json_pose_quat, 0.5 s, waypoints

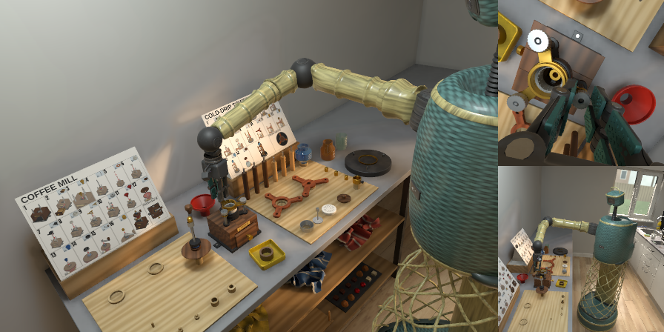R 782 -307 171, 0 0 -100, 79 -62 0, 23. Base. Camera 585 813 968, 6 -85 -52, -99 0 -11
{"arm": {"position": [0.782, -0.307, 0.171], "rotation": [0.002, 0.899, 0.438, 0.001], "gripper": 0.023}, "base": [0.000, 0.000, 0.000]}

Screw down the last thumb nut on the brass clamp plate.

{"arm": {"rotation": [0.002, 0.998, -0.063, 0.001], "gripper": 0.020}}
